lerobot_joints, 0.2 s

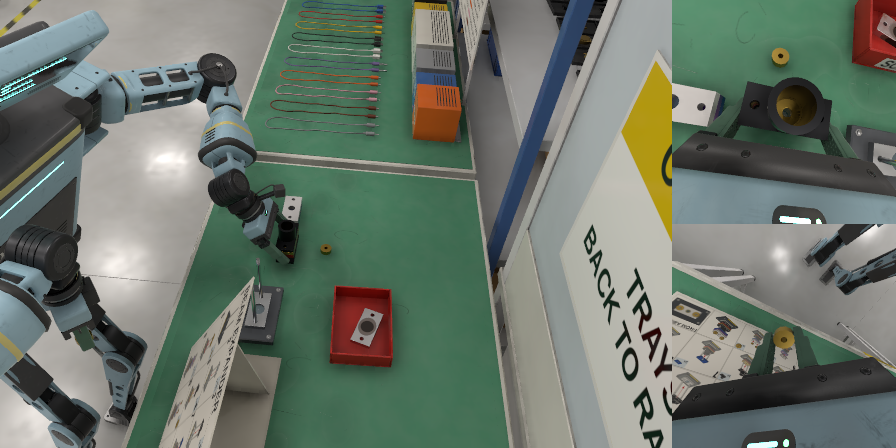R joints 116 43 -79 135 -78 98 -142, 329 -154 226, 0 0 -100, -81 59 0, 27. L joints 94 64 -101 123 -151 68 -89, 493 324 38, 59 14 -79, 24 -97 1, 92. Torso joints 447. Base. Camera 878 -524 1041, -21 68 -71, 94 33 4
{"right_j1.pos": 116.3, "right_j2.pos": 43.1, "right_j3.pos": -79.5, "right_j4.pos": 134.6, "right_j5.pos": -78.1, "right_j6.pos": 97.5, "right_j7.pos": -141.6, "right_grip.pos": 24, "left_j1.pos": 94.5, "left_j2.pos": 64.3, "left_j3.pos": -100.9, "left_j4.pos": 123.0, "left_j5.pos": -151.3, "left_j6.pos": 67.8, "left_j7.pos": -89.1, "left_grip.pos": 83, "t1.pos": 446.9, "forward.pos": 0.0, "left.pos": 0.0, "turn_left.pos": 0.0}

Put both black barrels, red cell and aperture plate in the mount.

{"right_j1.pos": 116.3, "right_j2.pos": 43.2, "right_j3.pos": -79.5, "right_j4.pos": 134.6, "right_j5.pos": -78.2, "right_j6.pos": 97.5, "right_j7.pos": -141.5, "right_grip.pos": 19, "left_j1.pos": 98.8, "left_j2.pos": 66.5, "left_j3.pos": -97.9, "left_j4.pos": 126.8, "left_j5.pos": -145.1, "left_j6.pos": 71.4, "left_j7.pos": -92.6, "left_grip.pos": 73, "t1.pos": 447.2, "forward.pos": -0.1, "left.pos": 0.0, "turn_left.pos": 0.0}
